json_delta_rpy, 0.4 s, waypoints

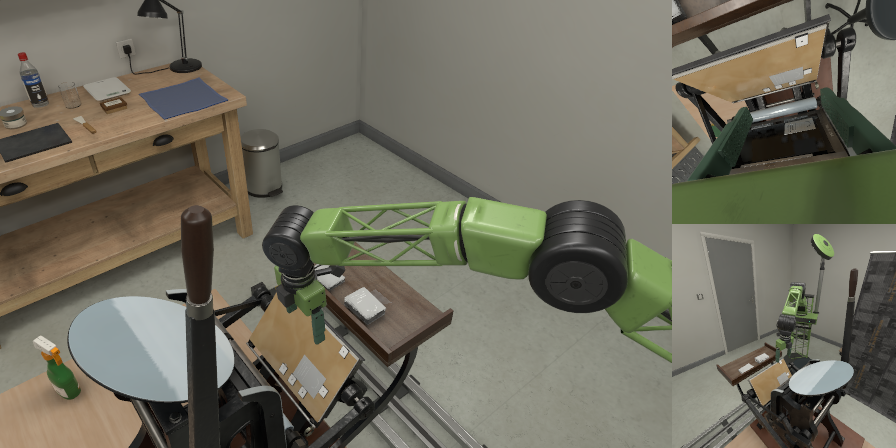R 1132 66 1152, -2 -7 -100, -88 47 -2, 92. Base. Camera 751 706 2006, 34 -70 -62, -90 -43 0

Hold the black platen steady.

{"arm": {"position": {"x": 5.9, "y": 17.1, "z": -136.0}, "rotation": {"roll": -9.6, "pitch": 5.9, "yaw": 0.3}}}
